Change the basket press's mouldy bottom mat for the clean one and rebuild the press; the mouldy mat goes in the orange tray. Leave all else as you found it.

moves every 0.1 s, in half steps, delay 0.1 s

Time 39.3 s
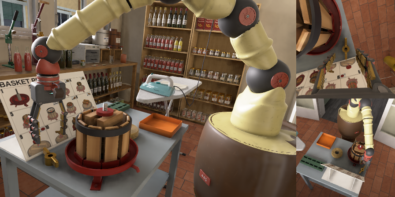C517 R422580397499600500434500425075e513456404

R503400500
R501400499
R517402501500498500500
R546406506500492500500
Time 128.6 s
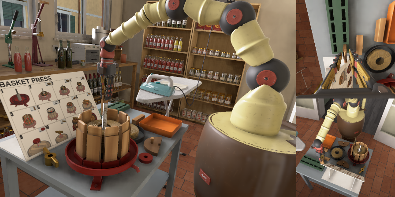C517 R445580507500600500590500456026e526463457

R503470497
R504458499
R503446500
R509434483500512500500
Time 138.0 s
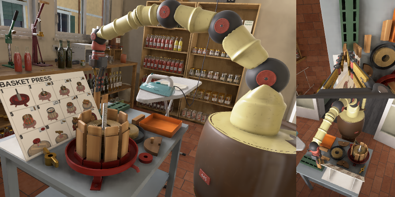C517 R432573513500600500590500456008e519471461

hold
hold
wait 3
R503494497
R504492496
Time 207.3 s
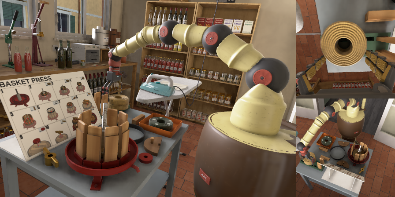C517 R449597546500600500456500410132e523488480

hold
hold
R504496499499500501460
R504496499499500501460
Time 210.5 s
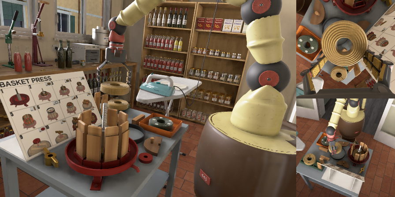C517 R461557473499600501402500479121e545433436

R522466373497542500500
R522466373497544497500
R522466373497544497500
R520466375497544500500
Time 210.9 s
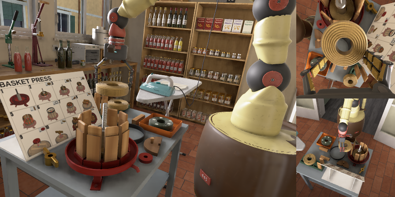C517 R466550444500600501401500513121e552426424

R522466376497542500500
R522468379497542500500
R520478383497540500500
R518502396497536500500
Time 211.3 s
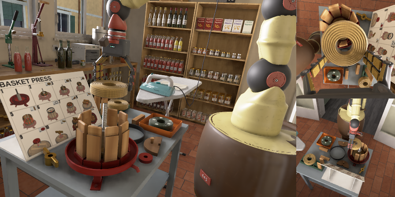C517 R470546423500600501408499538121e560421414

R515528413497530500500
R511552447497518500500
R504564477
R501568499
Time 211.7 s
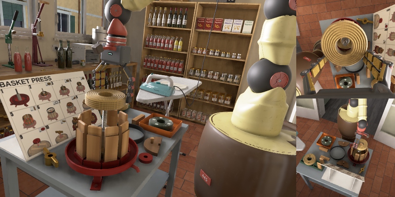C517 R472555411500600501414500551121e557424411

R501566504
R501558501
R501546499
R501534499
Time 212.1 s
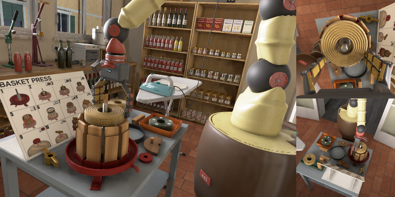C517 R472568411500600500414500551121e550428411

R503526500
R503514500
R503504500
hold
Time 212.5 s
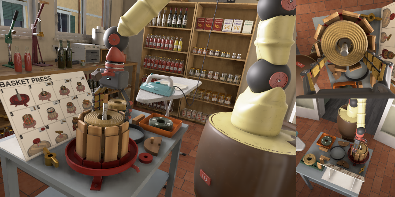C517 R472572412500600500414500551121e548430411

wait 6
R501498501
hold
hold
hold
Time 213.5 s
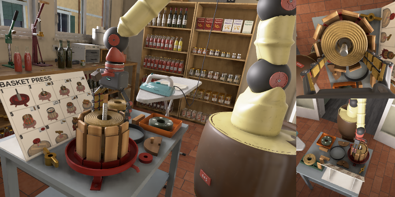C517 R471572412500600500414500551121e548430411

hold
R503494500
R501492501499500499500
R501500501
R500512500
R503522500
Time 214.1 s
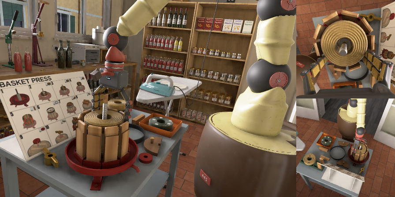C517 R471572412501600500414501551121e547431411

R503526500
R503536500
R504548499
R501550499
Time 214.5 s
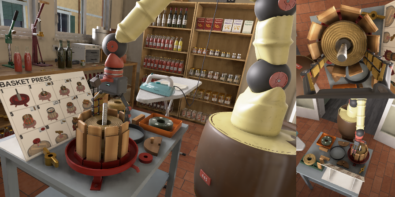C517 R471581412501600500414501551121e542435411

R501542499
R501522499
R504506499
hold
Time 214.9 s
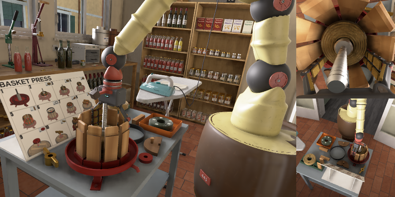C517 R471588412501600500414501551121e539438411

hold
hold
R500498500
R500502500
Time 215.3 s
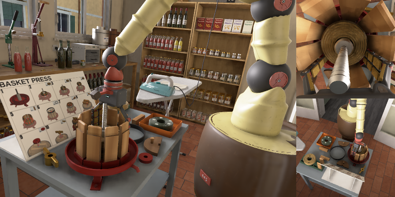C517 R471588412501600500414501551121e539438411

R501506501
R503508500
R503508500
R504506499
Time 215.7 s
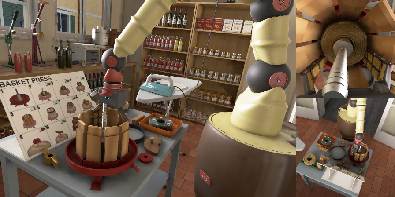C517 R471590412501600500414501551121e538439411

R503504500
R503496500
hold
hold
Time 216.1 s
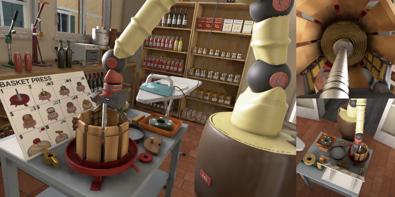C517 R471590412500600500414501551121e538439411

hold
hold
hold
R501496499500500500515
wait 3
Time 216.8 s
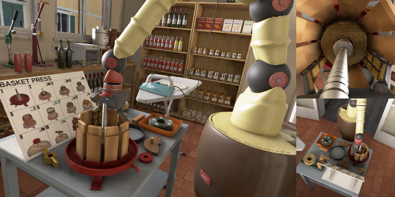C517 R471590412500600500414501551124e538439411

hold
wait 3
R503496500
R503492500
R503478500
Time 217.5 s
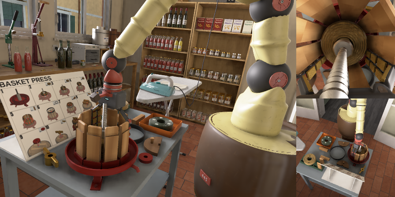C517 R471590412501600500414501551132e538439411

R503458500
R503436500
R503416500
R504406499
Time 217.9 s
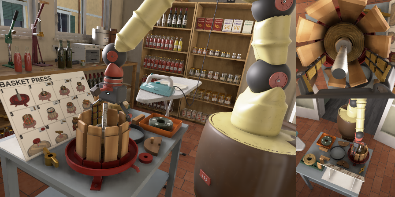C517 R471581412500600500414500551132e544433411

R501402499
R498410515500494500500
R494426549500482500500
R490452586500472497500
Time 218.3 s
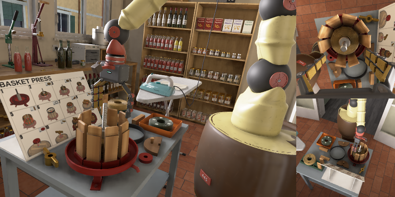C517 R471563414499600500412500548132e553426413

R483480611500464497500
R480502622501458499500
R481514627500456500500
R482514631501454501500
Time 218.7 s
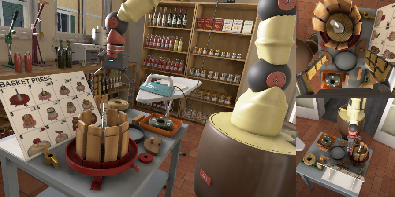C517 R467560436500600499403501523132e549428422

R484516632503454500500
R482516631503454500500
R481516629503454500500
R481516629503454503500
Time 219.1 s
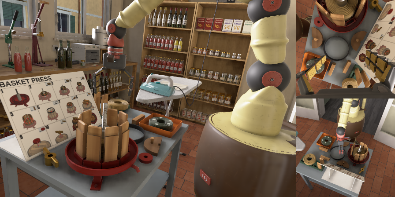C517 R463563463501600499400501491132e542435435

R481516629503454503500
R482516631503456503500
R482516631503456500500
R481516629503454500500
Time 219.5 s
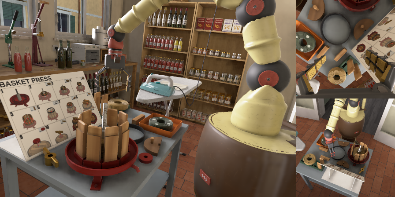C517 R459567489500600499408500460132e536444449

R481516629503454500500
R482518628503454503500
R482522628503456503500
R483530625503456503500
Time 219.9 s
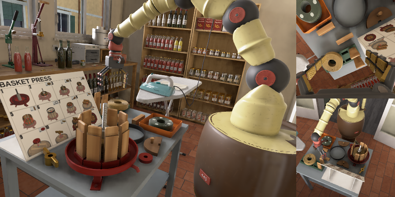C517 R454572516501600499427500432132e530457464

R481542621503458500500
R483556608503462500500
R487572589503468503500
R492572562503478503500
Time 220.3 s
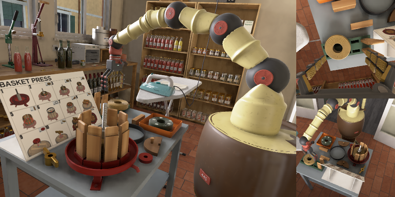C517 R450584542501600499451499413132e525478478

R496558531503488503500
R500534508
R500514497
R502502496
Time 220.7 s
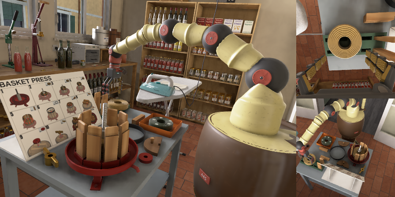C517 R449593546500600499456499410132e524487481

R501498499
hold
hold
R503496497
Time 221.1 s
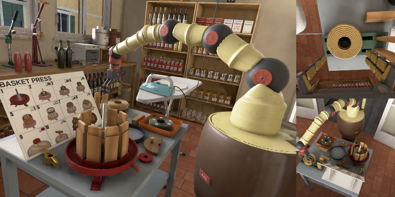C517 R449593546500600500456500410132e524487481

hold
hold
hold
R504494496
hold
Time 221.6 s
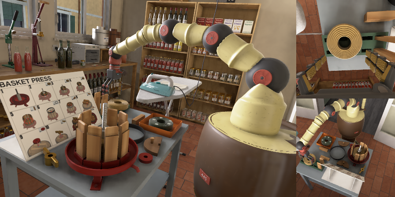C517 R449593546500600500456500410132e524487480

hold
hold
R503514497
R503528497
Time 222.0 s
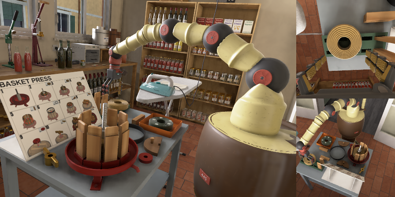C517 R449593546500600500456500410132e524487480

R506542497
R504538499
R506538497
R503528497
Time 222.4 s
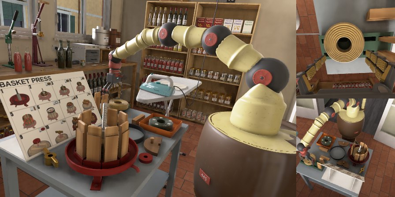C517 R449602546500600500456500410132e523492481

R501514499
hold
hold
hold
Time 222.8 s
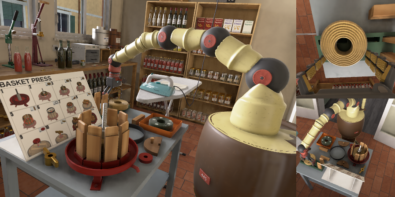C517 R449605546500600500456500410132e522493482

R504496499500500500460
R504496499500500500460
R504496499500500500460
R503496497
hold
R503496497500500500460
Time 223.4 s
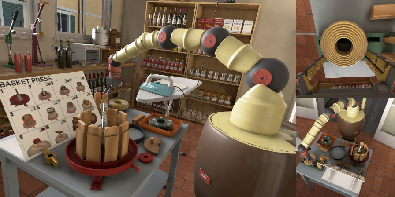C517 R449605546500600500456500410123e522493482

R503496497500500500460
R503496497500500500490
R503498497500500500490
R503498497500500500490
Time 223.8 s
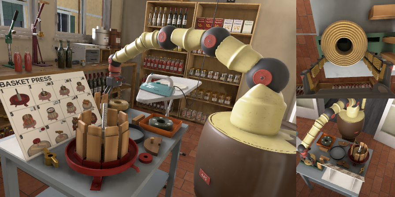C517 R449605546500600500456500410121e522493482

hold
hold
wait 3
R504482499
R504460499
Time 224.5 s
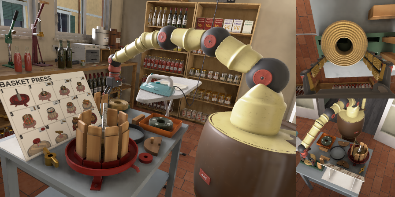C517 R449605546500600499456500410121e522493481

R503424494501502501500
R506400483500504500500
R508384465500510500500
R512384448499518499500
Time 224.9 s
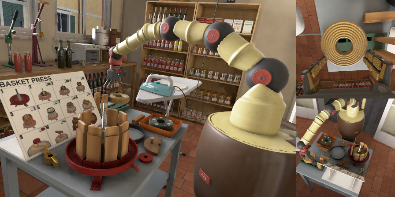C517 R450588543499600500453500412121e525479478

R513392428499526499500
R515406413499530499500
R517418400499534499500
R520428392499536499500
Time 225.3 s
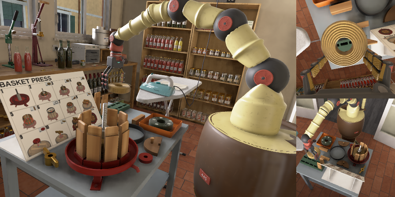C517 R452569527499600501436500423121e531458466

R521438385497538497500
R521446382497540497500
R520454380496542498500
R522458379497542500500
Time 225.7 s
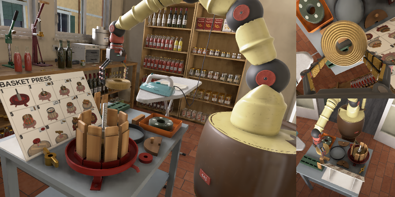C517 R456558504500600501417500444121e537443452

R522464376497542500500
R523468375499544499500
R522474373499544499500
R520476375497544500500
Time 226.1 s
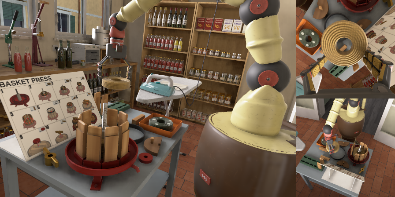C517 R461552476499600501403500476121e545433438

R520476375497542500500
R523476375497542500500
R522476373496544498500
R522476373496544498500
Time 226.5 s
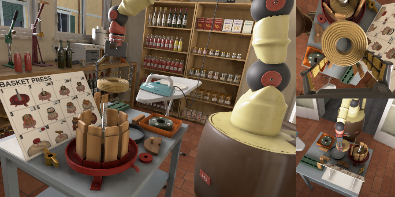C517 R465549454499600501400499502121e552426426

R522476376499544499500
R522478376499542499500
R522482379497542500500
R520490383497540500500
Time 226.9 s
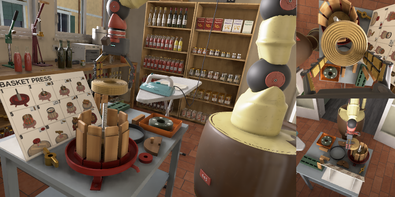C517 R469545426500600501407499536121e559422416

R518510396497536500500
R515534413497528500500
R509556448497518500500
R504566480
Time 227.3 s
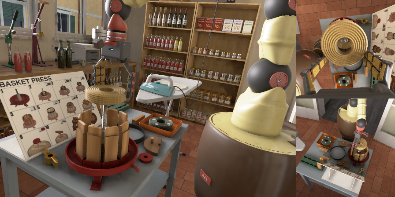C517 R472551412500600501414499551121e559422411

R501570499
R503566503
R503558500
R501546499
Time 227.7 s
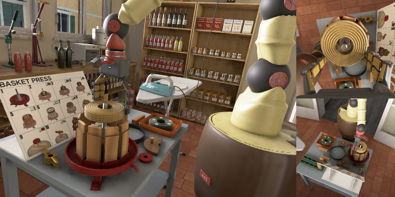C517 R472565412500600500414500551121e552427411

R501536499
R503526500
R501512501
R503504500
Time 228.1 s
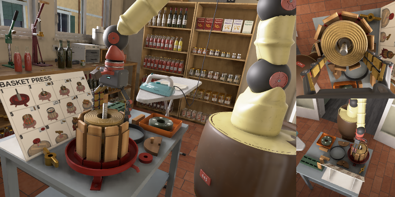C517 R471572412500600500414500551121e548430411

hold
hold
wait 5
R501498501
hold
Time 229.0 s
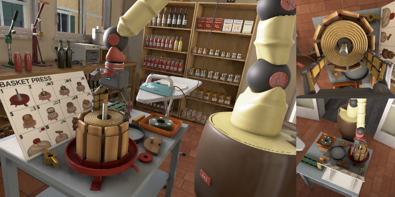C517 R472572412500600500414500551121e548430411

hold
hold
hold
R503498500
R503502500
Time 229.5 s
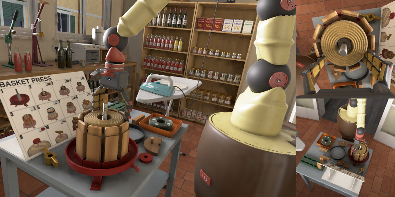C517 R471572412500600500414500551121e548430411

R503506500
R503508500
R503508500
R503508500
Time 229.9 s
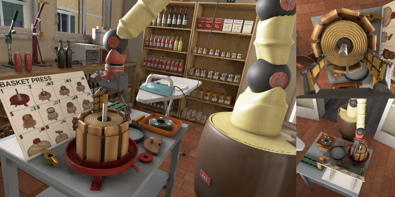C517 R471575412500600500414500551121e546431411

R503506500
R503506500
R501506499499500501500
R501506499
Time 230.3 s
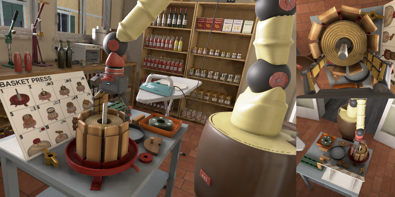C517 R472577412500600500414500551121e545432411

R501506499
R503508500
R503508500
R503506500
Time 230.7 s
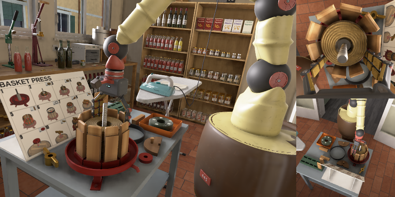C517 R472579412500600500414500551121e544433411

R501506499
R503508500
R503508500
R503506500
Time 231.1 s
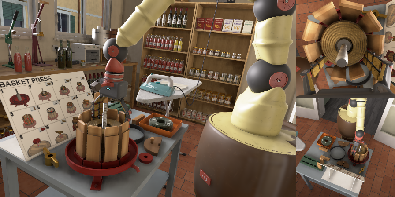C517 R472581412500600500414500551121e543434411

R501504499
R501504499
R501496499
hold
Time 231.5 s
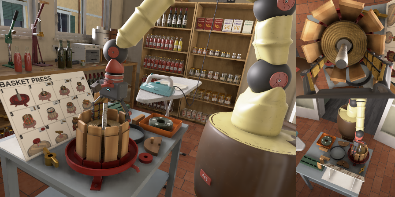C517 R472582412500600499414500551121e542434411

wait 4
R503498500500500500514
hold
hold
hold
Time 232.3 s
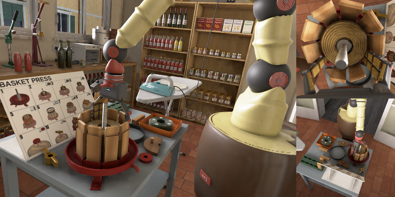C517 R471582412500600500414500551121e543434411

hold
R503496500
hold
R503496500
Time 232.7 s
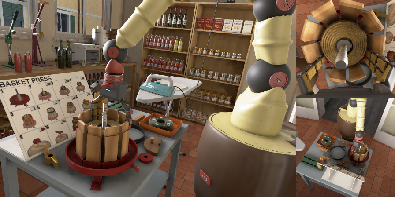C517 R472582412500600500414500551132e543434411

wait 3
R503492500
R503484500
R503466500
R501446499
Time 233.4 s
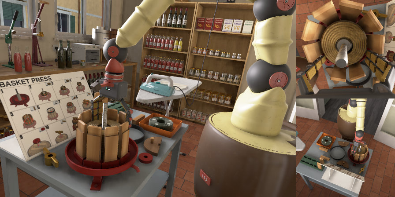C517 R472580412500600500414500551132e544433411

R501422499
R503406500
R503412500
R503430500
